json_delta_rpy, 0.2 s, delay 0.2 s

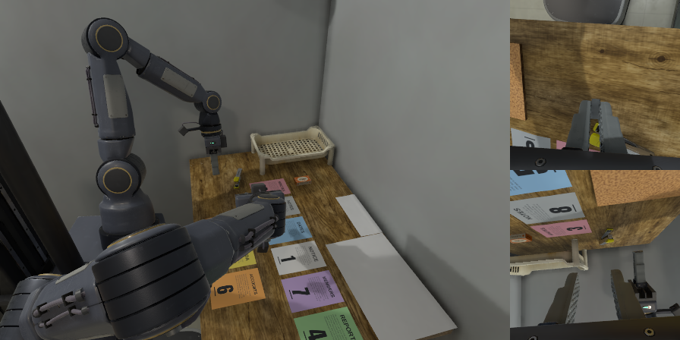R 418 137 1053, -9 87 -48, -100 -10 0, 33. L 294 350 996, 3 -27 -96, -15 95 -27, 9. Base. Camera 406 -495 1572, 2 82 -57, 100 -4 -3

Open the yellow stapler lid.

{"right": {"position": {"x": -0.7, "y": 3.4, "z": -1.7}}, "left": {"position": {"x": 29.9, "y": -34.7, "z": 16.7}, "rotation": {"roll": -11.4, "pitch": -1.4, "yaw": -0.3}, "grip": 0.07}}
